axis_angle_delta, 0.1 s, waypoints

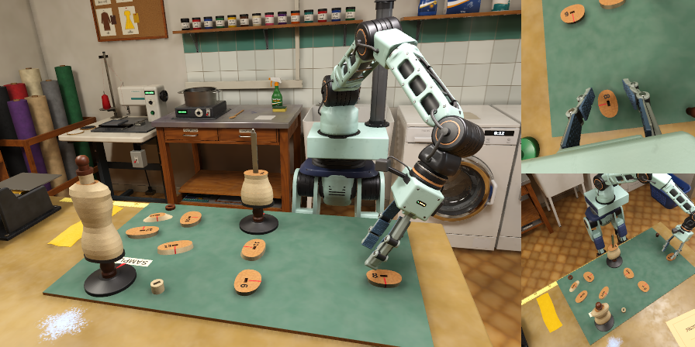R 622 100 78, 3 -47 -88, -100 -7 1, 65. Base. Camera 1316 48 517, -90 -24 -36, -24 97 -5

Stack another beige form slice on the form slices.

position: 1.1 2.4 -1.6; rotation: 0.25 -0.76 -0.61 0.7
base: 0.0 0.0 0.0
